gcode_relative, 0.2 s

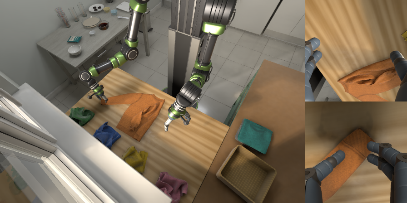R 535 -331 839, 0 0 -100, -6 -100 0, 36, tips 0 -27 145, 12 26 147, -12 26 147. L 487 272 1034, 4 11 -99, 88 -48 -2, 116, tips 0 67 145, 12 -66 147, -12 -66 147. Base. Camera 820 407 1833, -40 -35 -85, -57 82 -7

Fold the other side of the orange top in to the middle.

T1 G91 G1 X-0.6 Y-0.4 Z-4.7 A0.0 B0.0 C0.0 S36.3
T2 G91 G1 X-8.9 Y11.2 Z2.7 A-0.5 B0.0 C4.4 S125.5
T2 M100 (thumb) 0.0 3.1 0.0
T2 M100 (index) 0.0 -2.7 0.0
T2 M100 (middle) 0.0 -2.8 0.0
